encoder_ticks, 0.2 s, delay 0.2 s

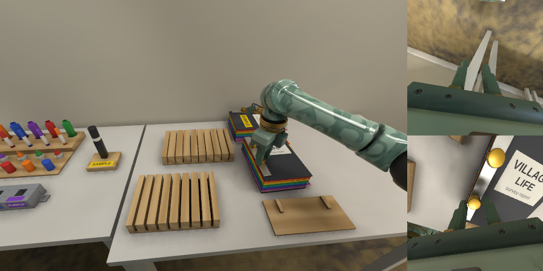R joints 78 48 -62 95 122 -128 -123, 526 -286 940, 0 0 -100, 52 -85 0, 32. L joints -16 6 -13 119 38 -95 39, 294 149 662, 19 -22 -96, 8 97 -21, 28. Torso joints 287. Base. Head -12 37. Camera 172 -19 1336, 78 -17 -61, -21 -98 0
2932,2590,1343,3129,3436,589,645,32,1870,2118,1896,3407,2482,966,2494,28,287,0,0,2048,1908,2471

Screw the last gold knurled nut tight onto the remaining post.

2967,2602,1290,3129,3433,636,907,20,1871,2117,1896,3406,2482,966,2494,29,287,0,0,2048,1908,2472
